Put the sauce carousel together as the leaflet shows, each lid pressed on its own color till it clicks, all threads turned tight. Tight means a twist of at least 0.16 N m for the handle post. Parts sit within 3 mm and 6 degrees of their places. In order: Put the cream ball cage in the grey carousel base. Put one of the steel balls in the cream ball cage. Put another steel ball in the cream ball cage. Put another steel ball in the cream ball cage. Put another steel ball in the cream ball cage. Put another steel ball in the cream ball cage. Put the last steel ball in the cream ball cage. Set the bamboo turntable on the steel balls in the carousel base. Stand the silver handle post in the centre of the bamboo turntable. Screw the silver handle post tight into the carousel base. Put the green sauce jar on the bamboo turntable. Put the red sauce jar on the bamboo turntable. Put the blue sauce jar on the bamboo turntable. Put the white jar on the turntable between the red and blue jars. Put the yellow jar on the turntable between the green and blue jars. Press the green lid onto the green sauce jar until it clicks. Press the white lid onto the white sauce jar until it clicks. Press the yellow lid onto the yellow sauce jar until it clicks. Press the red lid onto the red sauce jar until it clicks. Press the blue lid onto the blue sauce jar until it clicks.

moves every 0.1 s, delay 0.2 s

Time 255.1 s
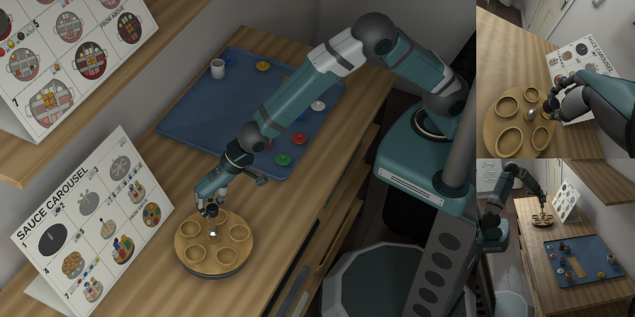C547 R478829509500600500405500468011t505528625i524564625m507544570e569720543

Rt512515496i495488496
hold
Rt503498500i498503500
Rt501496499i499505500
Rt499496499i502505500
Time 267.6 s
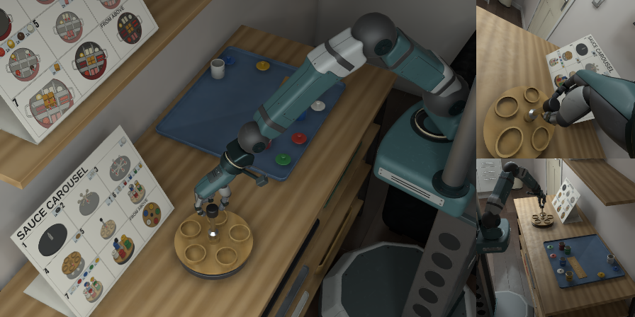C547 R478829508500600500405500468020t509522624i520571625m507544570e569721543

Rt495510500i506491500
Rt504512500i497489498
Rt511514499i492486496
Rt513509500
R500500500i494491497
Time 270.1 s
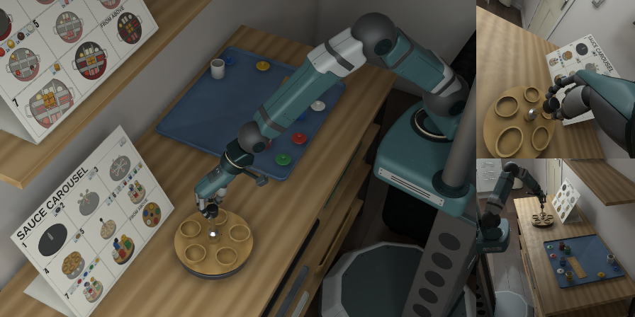C547 R478829509500600500405500468003t499533624i530559624m507544570e569721543

Rt513508499i494491497
Rt513510498i493491496
Rt514511497i493490496
Rt514512496i493490495
Rt513513496i494489496
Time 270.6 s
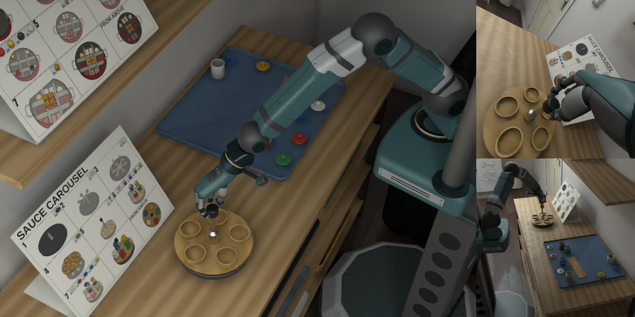C547 R478829508500600500405500468011t504528625i524563625m507544570e569721543

Rt512514496i495488496
hold
Rt503499500i498502500
Rt501496499i499505500
Rt500496499i501505500
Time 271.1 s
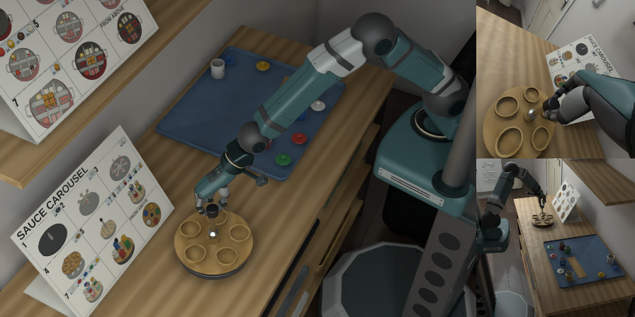C547 R478829509500600500405500468015t514525625i515567625m507544570e569721543

Rt494498500i506502500
Rt487502500i512498500
Rt484507500i515493500
Rt488509500i512492500
Rt496510500i504491499
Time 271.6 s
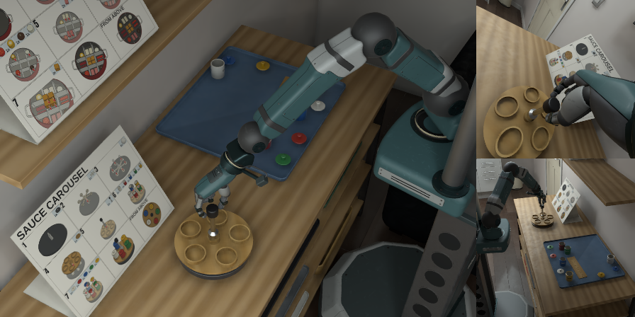C547 R478829509500600500405500468017t502524624i527568625m507544570e569721543

Rt506513499i496488497
Rt511514499i492486496
R500500500t513509499i494490497
Ri494491497
Rt513508499i494491497
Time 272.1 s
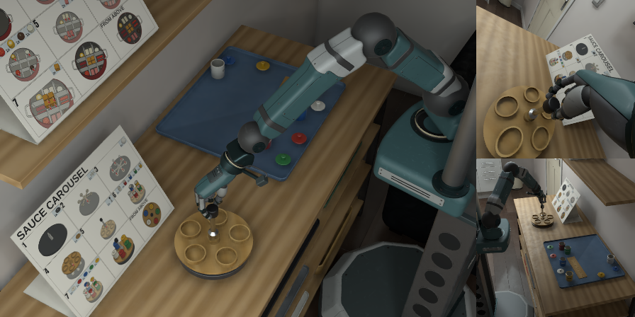C547 R478829509500600500405500468004t499533624i530559625m507544570e569721543

Rt513509498i493491496
Rt514510497i493491495
Rt514512497i493490496
Rt513513496i493489496
Rt512514496i494488496
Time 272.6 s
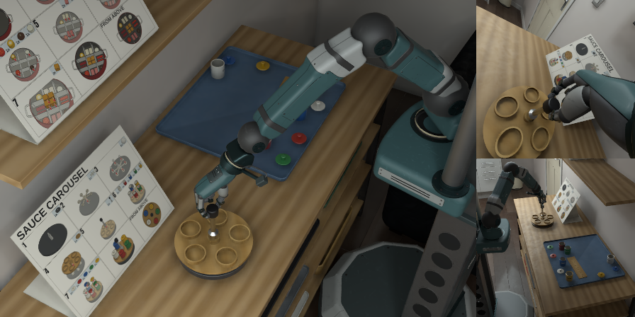C547 R478829509500600500405500468012t506527624i523564625m507544570e569721543

Rt511515496
Rt505500500i497502500
Rt503497499i499504500
Rt502496499i500505500
Rt497498500i504503500
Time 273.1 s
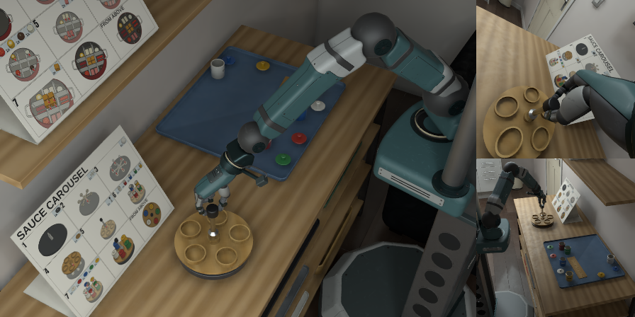C547 R478829508500600500405500468017t514524625i515568625m507544570e569721543

Rt490501500i510500500
Rt484505500i514495500
Rt485508500i514492500
Rt492509500i507491499
Rt503512499i499489498
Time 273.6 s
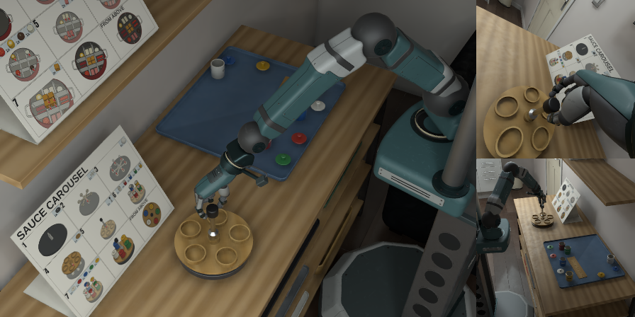C547 R478829508500600500405500468015t499526624i530566625m507544570e569721543

Rt510514499i493487497
Rt511513498i492487496
Rt512508500i494491497
Rt513508499i494491496
Rt514509499i494491496
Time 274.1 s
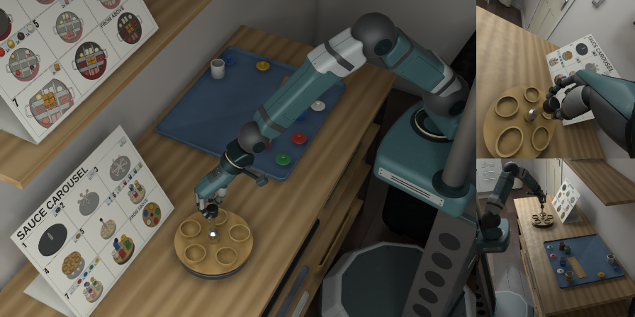C547 R478829508500600500405500468004t499532624i529559625m507544570e569721543

Rt514510498i493491496
Rt514511497i493490496
Rt514512496i493490495
Rt514513496i494489496
Ri495488496
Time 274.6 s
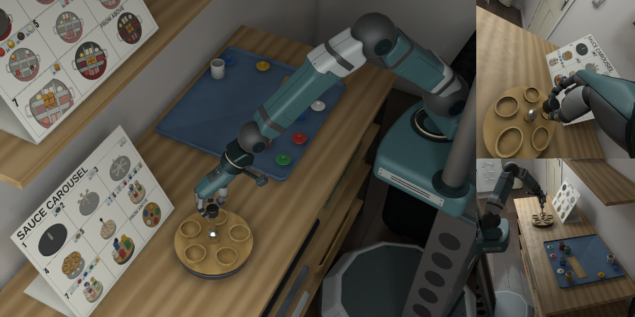C547 R478829509500600500405500468012t507527625i522564625m507544570e569721543

Rt510515496
Rt503498500i497503500
Rt502496499i499505500
Rt499496499i501505500
Rt493499500i508502500
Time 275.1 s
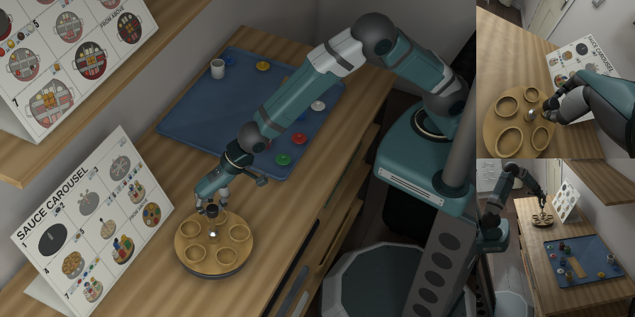C547 R478829509500600500405500468018t514523624i515568625m507544570e569721543

Rt486503500i513497500
Rt484508500i515493500
Rt489509500i510491500
Rt498510500i502490499
Rt507513499i495487497
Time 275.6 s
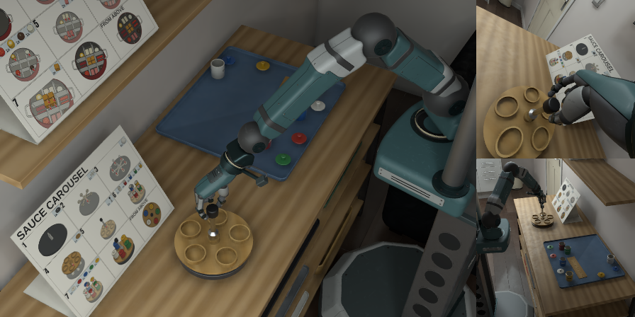C547 R478829508500600500405500468012t497528624i532565625m507544570e569721543

Rt511514499i492486496
Rt513509500i494490497
R500500500t512508499
Rt513509499i494491496
Rt513509498i492491496
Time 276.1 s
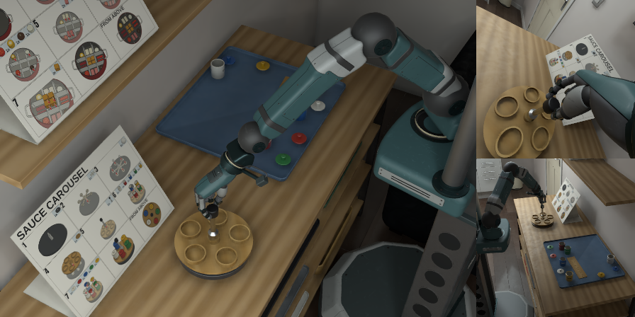C547 R478829509500600500405500468005t500532625i529560625m507544570e569721543

Rt514510497i492491495
Rt515511496i493490495
Rt514513496i494489496
Rt513514496i495488496
hold
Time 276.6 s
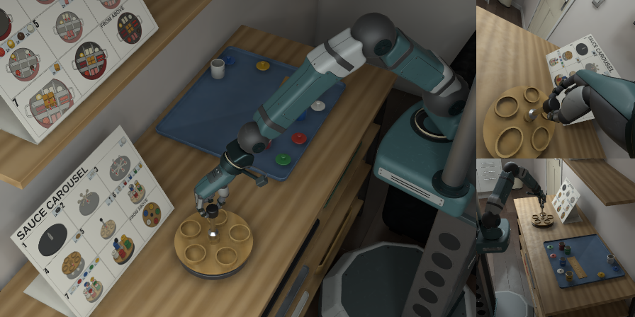C547 R478829509500600500405500468013t508526624i520565625m507544570e569721543

Rt504500500i497502500
Rt502497500i498505500
Rt501496500i500505500
Rt496498500i505503500
Rt489501500i512499500
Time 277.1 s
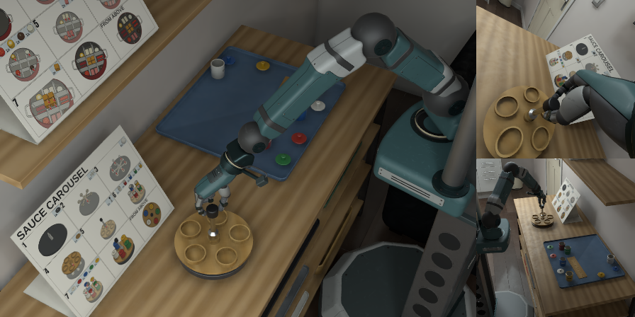C547 R478829508500600500405500468019t514523625i515570625m507544570e569721543

Rt484506500i515494500
Rt486508500i513492500
Rt494510499i505491499
Rt504512499i497489498
Rt510514498i492486496
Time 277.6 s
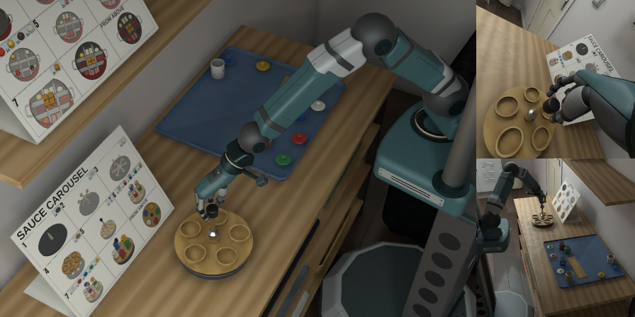C547 R478829508500600500405500468010t496529625i533563625m507544570e569721543

Rt513509500
Ri494491497
Rt513508499i494491497
Rt513509498i493491496
Rt513510497i493491496
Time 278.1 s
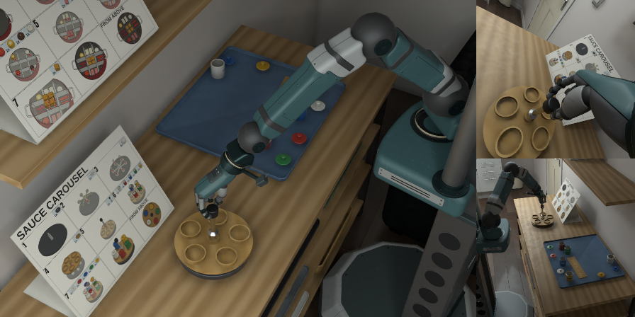C547 R478829509500600500405500468006t501531625i528561625m507544570e569721543

Rt514511497i493490496
Rt514513496i494489495
Rt513514496i495488496
Rt511515496i496487496
Rt505500500i496501500
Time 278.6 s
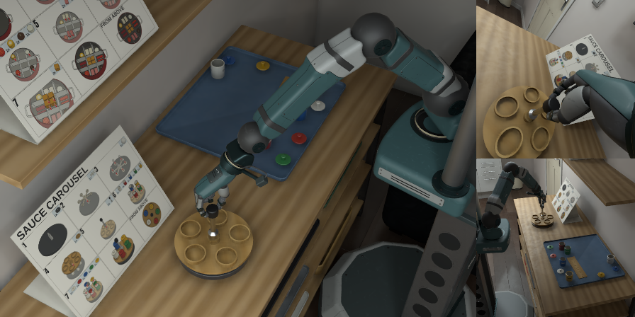C547 R478829509500600500405500468014t509526625i519565625m507544570e569721543

Rt503498500i498503500
Rt502496500i499505500
Rt499497500i503503500
Rt492500500i509501500
Rt485504500i514496500
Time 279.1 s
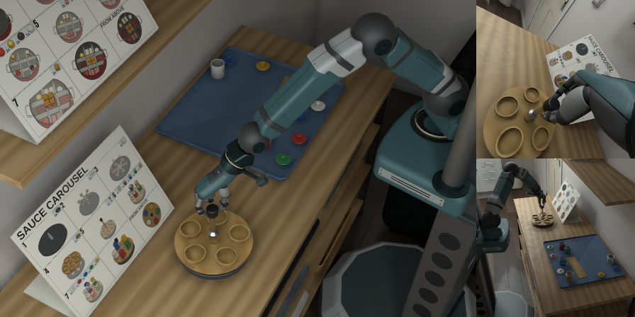C547 R478829508500600500405500468020t514522625i515570625m507544570e569721543

Rt484508499i514492499
Rt491509499i509491499
Rt501511500i501490499
Rt509513499i494488497
Rt511514498i492487496
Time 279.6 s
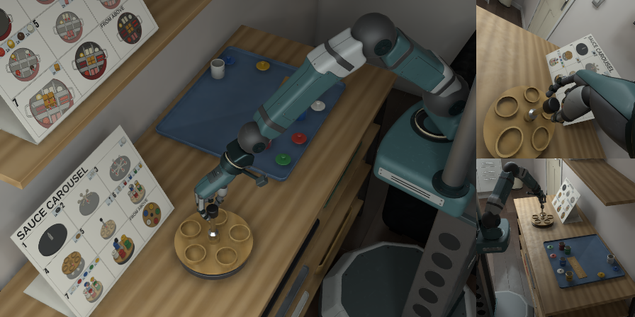C547 R478829508500600500405500468006t497531624i532561624m507544570e569721543

Rt512509499i494491497
Ri494491497
Rt513508499i493491497
Rt513509498i492491496
Rt514511497i493491496
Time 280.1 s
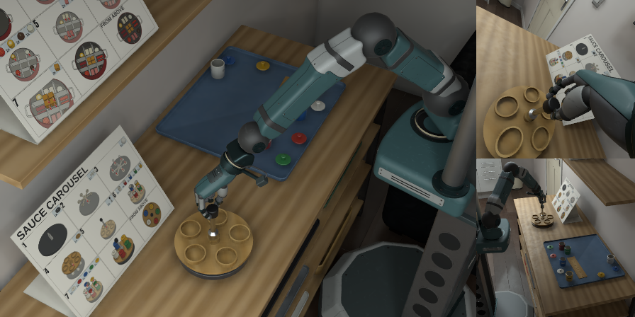C547 R478829508500600500405500468007t501530624i528560625m507544570e569721543

Rt514512496i493490495
Rt513514496i494489496
Rt512515496i495488496
hold
Rt503499500i498502500
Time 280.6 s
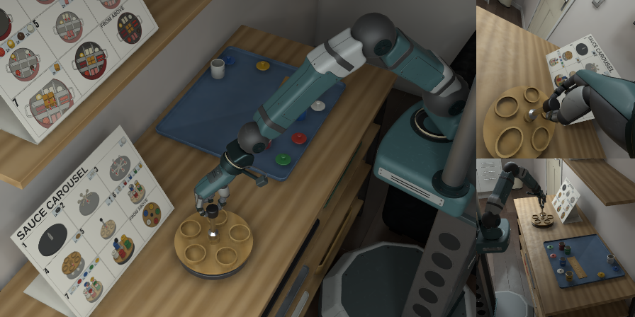C547 R478829508500600500405500468014t511526625i517566625m507544570e569721543

Rt502496499i500505500
Rt500496499
Rt494498500i506502500
Rt487502500i512498500
Rt484507500i516494500
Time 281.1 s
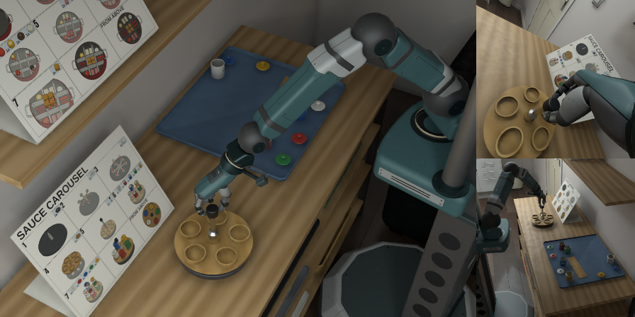C547 R478829508500600500405500468021t513522624i517570625m507544570e569721543

Rt488509500i512492500
Rt497510500i504491499
Rt506513499i496488497
Rt511514499i492486496
R500500500t512509499i493490497
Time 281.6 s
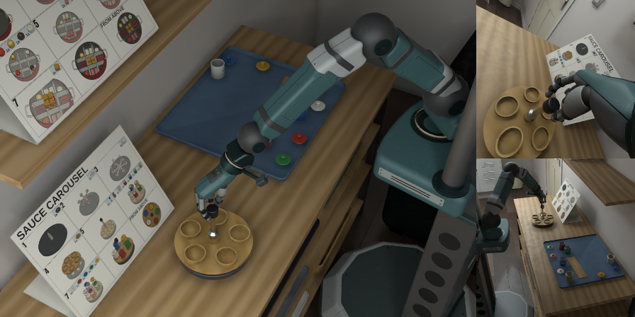C547 R478829509500600500405500468005t498532624i531559624m507544570e569721543

Rt512508499
Rt512509499i493491497
Rt512510498i493491496
Rt513511497i493491495
Rt514512496i493490495
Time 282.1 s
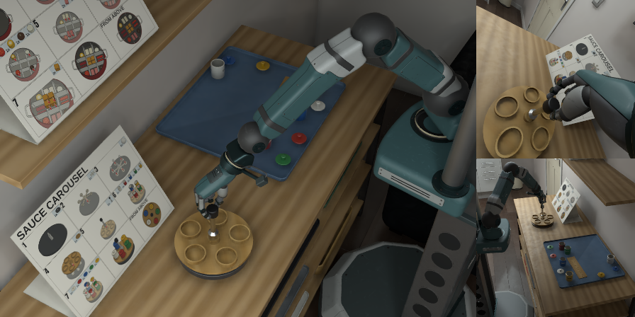C547 R478829508500600500405500468008t502529625i526562625m507544570e569721543

Rt514513496i494489496
Rt513514496i495488496
Rt511515496i497487496
Rt504500500i497501500
Rt502497499i499504500
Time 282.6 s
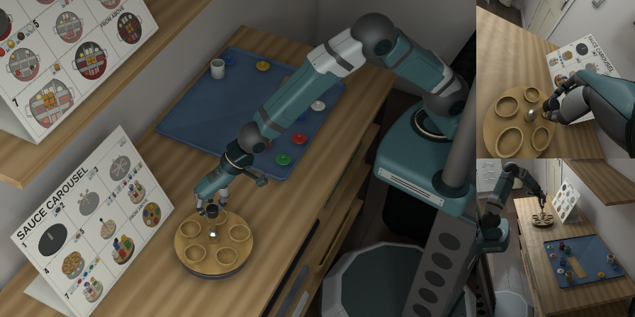C547 R478830509500600500405500468015t513525625i516566625m507544570e569721543

Rt501496499i500505500
Rt497498500i504503500
Rt490501500i510500500
Rt484505500i514495500
Rt485508500i514492500
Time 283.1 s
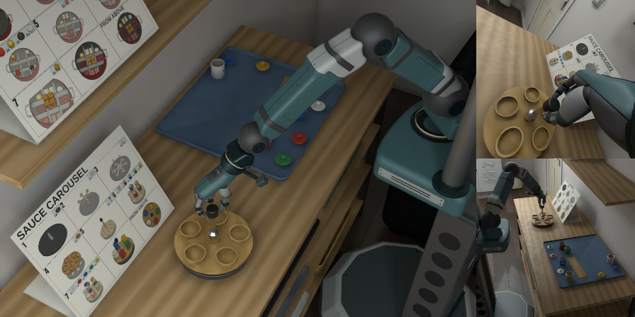C547 R478830508500600500405500468020t510522624i520570625m507544570e569721543

Rt492509500i507491500
Rt503512500i499489499
Rt510514499i493487497
Rt511513499i492487496
Rt512508499i493491496
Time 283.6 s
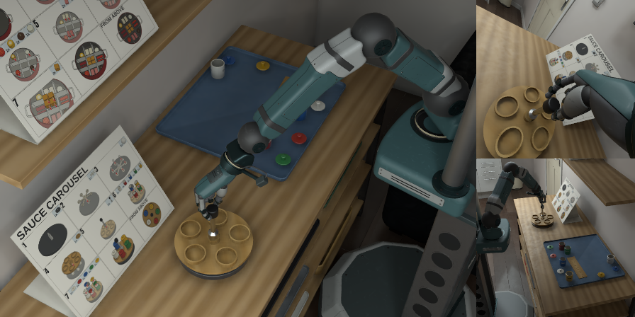C547 R478829509500600500405500468004t499533624i531559625m507544570e569721543

Rt513508499
Ri494491496
Rt513510498i493491496
Rt514511497i493490496
Rt514512496i493489495
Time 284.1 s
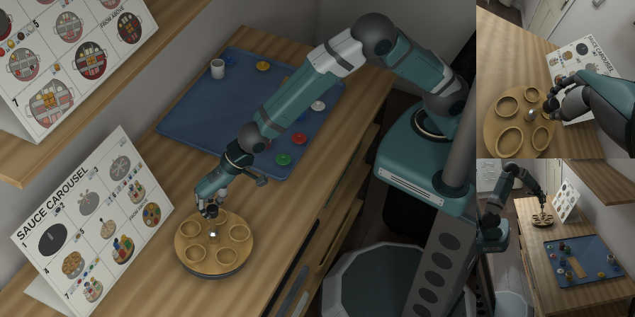C547 R478829508500600500405500468009t502529625i526562625m507544570e569721543

Rt513513496i494488496
Rt512515496
Ri498487496
Rt503498499i498503499
Rt501496499i499505499
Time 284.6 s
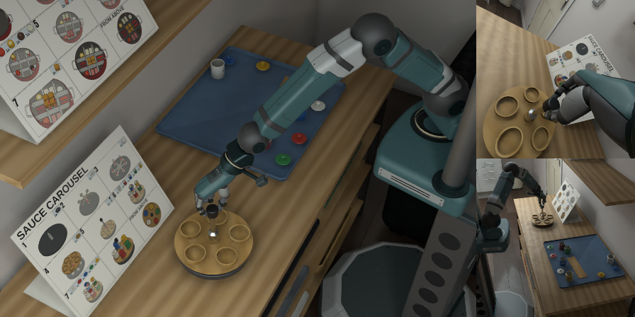C547 R478830509500600500405500468014t513526625i516566625m507544570e569721543

Rt499496500i501505500
Rt493499500i507502500
Rt486503500i513497500
Rt484508500i515493500
Rt489509500i511491500
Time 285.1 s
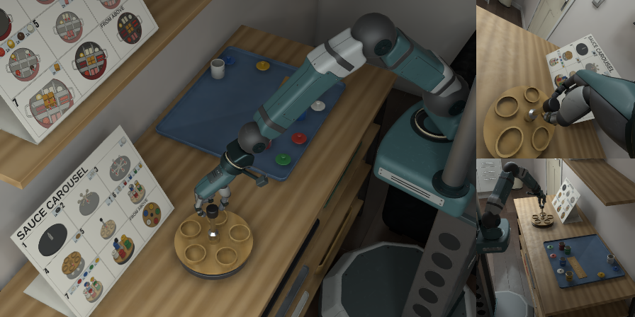C547 R478829508500600500405500468020t507523624i522570625m507544570e569721543

Rt498510500i502490499
Rt508513499i495487497
Rt511514498i492486496
Rt512508499i494491497
Ri494491497
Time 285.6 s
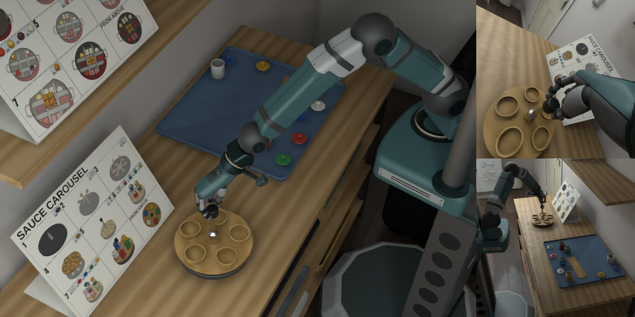C547 R478830509500600500405500468003t499534624i530559624m507544570e569721543

Rt512508499i493492497
Rt513509498i493492496
Rt514510497i493491496
Rt514512497i493490496
Rt514513496i494489496
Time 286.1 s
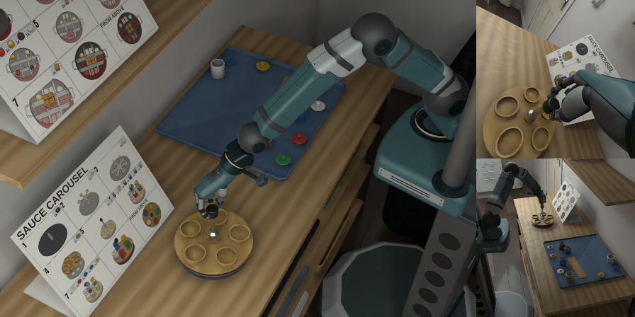C547 R478830508500600500405500468010t504528624i525563625m507544570e569721543

Rt513514496i495488496
Ri497487496
Rt504500500i496502500
Rt502497500i498505500
Rt501496500i500505500
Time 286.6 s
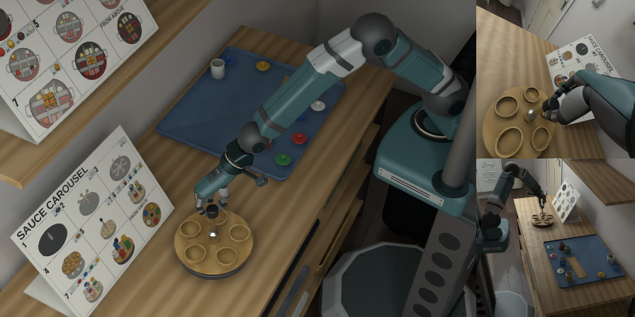C547 R478830509500600500405500468015t513525625i515566625m507544570e569721543

Rt496498500i505503500
Rt489501500i512499500
Rt484506500i515494500
Rt485508499i513492499
Rt494510499i505491499
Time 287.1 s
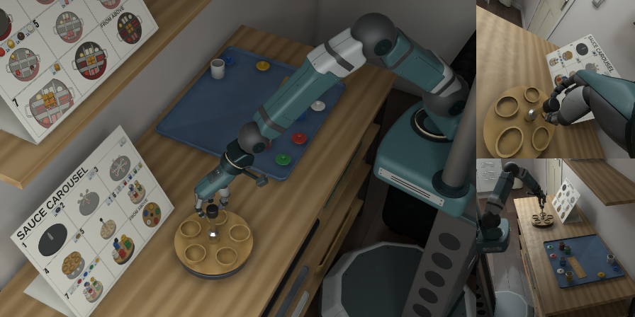C547 R478829508500600500405500468018t504523625i526569625m507544570e569721543

Rt504512499i497489498
Rt511514499i493486497
Rt513509500i494490497
R500500500i494491497
Rt512508499i493491496
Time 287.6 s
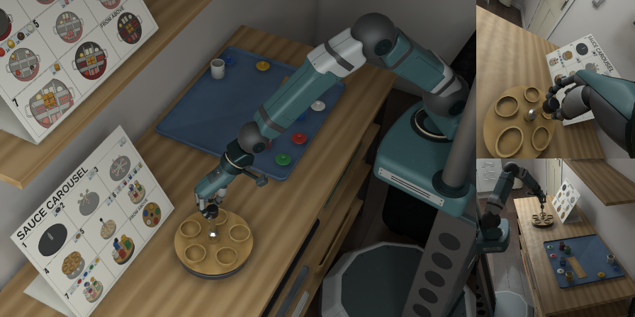C547 R478829509500600500405500468004t499533624i530559625m507544570e569721543

Rt513509498i493491496
Rt514510497i493491495
Rt514511497i493490496
Rt514512496i493489496
Rt513514496i494488496
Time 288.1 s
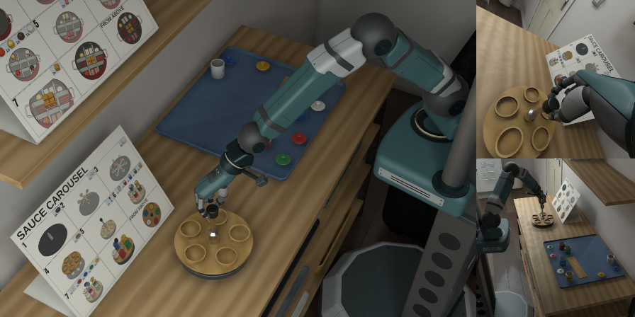C547 R478830509500600500405500468011t505528624i523564625m507544570e569721543

Rt511515496
Rt505500500i497501500
Rt503498500i499504500
Rt502496500i499505500
Rt498497500i502504500
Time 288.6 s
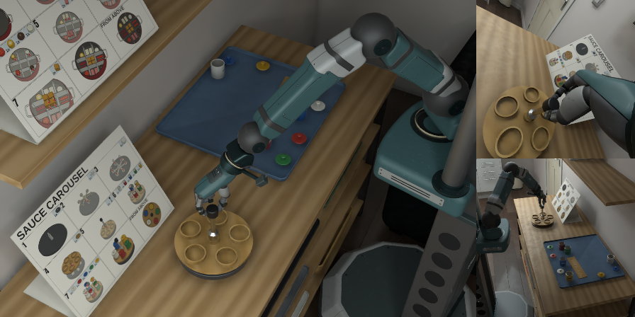C547 R478830509500600500405500468017t514524625i515568625m507544570e569721543

Rt491500500i508501500
Rt485504500i514496500
Rt484508500i515492500
Rt491509499i509491499
Rt501511499i501490498
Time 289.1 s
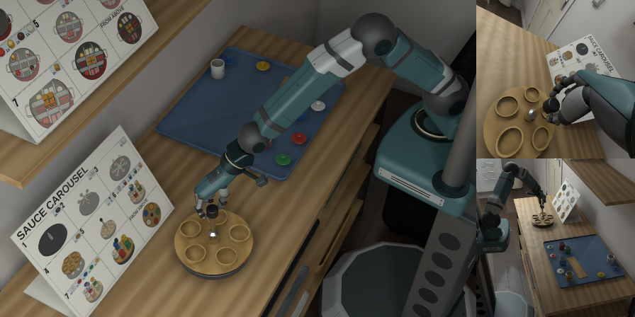C547 R478830508500600500405500468016t500525625i529567625m507544570e569721543

Rt509514499i494487497
Rt511514499i492487497
R500500500t512509500i493491498
Rt513508499i494491497
Ri494491496
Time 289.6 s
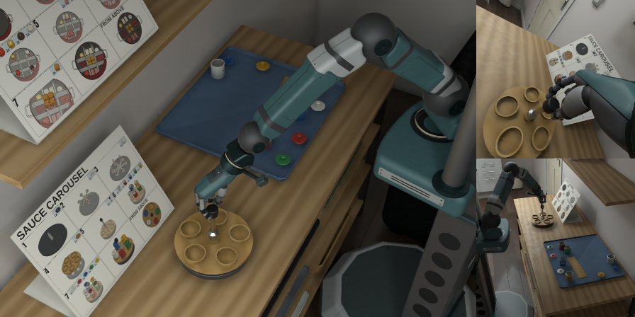C547 R478829508500600500405500468004t499532625i529559625m507544570e569721543

Rt513510497i493491495
Rt514511497
Rt514512496i493490495
Rt513513496i494489496
Rt512514496i495488496
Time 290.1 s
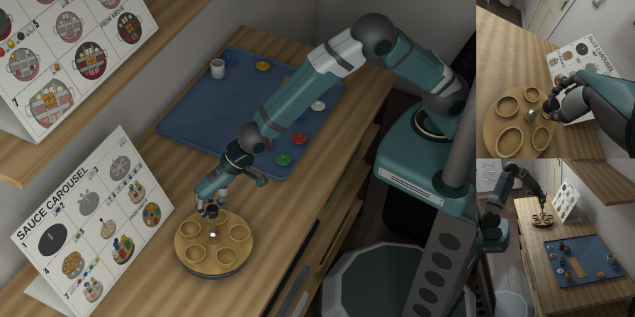C547 R478830509500600500405500468012t507527624i522564625m507544570e569721543

hold
Rt503499499i497502500
Rt502496499i499505500
Rt500496500i500505500
Rt495498500i506502500
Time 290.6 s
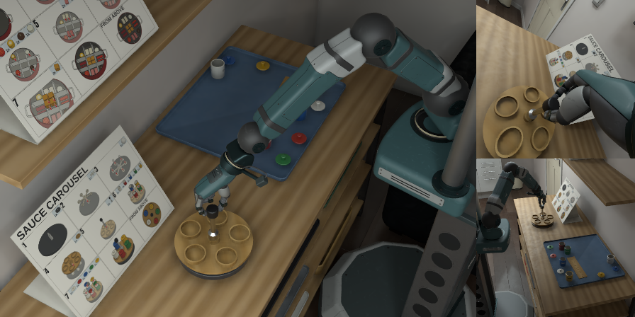C547 R478830508500600500405500468017t514524624i515568625m507544570e569721543

Rt487502500i512498500
Rt484507500i516494500
Rt488509500i512492500
Rt497510500i504491499
Rt506513500i496488498
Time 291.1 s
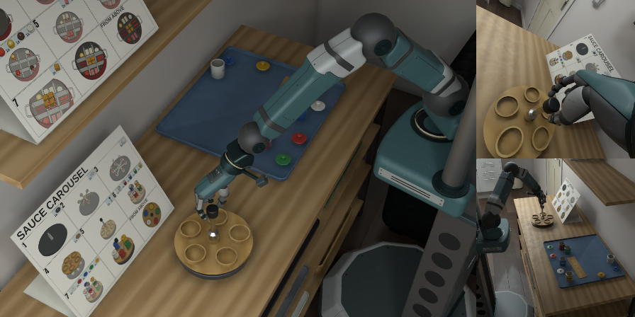C547 R478830509500600500405500468013t498527624i532565625m507544570e569721543

Rt510514499i492486496
Rt512509499i493490497
hold
Rt513509499i494491497
Rt513510498i493491496
